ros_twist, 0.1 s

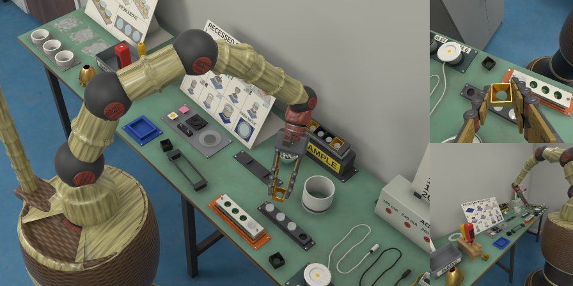R 423 -391 968, -57 -16 -81, -27 96 0, 34. Base. Camera -492 -838 2287, 54 40 -74, 59 -81 -1

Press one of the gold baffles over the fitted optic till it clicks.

twist: {linear: {x: -0.077, y: 0.057, z: 0.011}, angular: {x: -0.19, y: 0.50, z: 1.12}}
gripper: {position: 0.026}
cmd_vel: {linear: {x: 0.000, y: 0.000}, angular: {z: 0.00}}
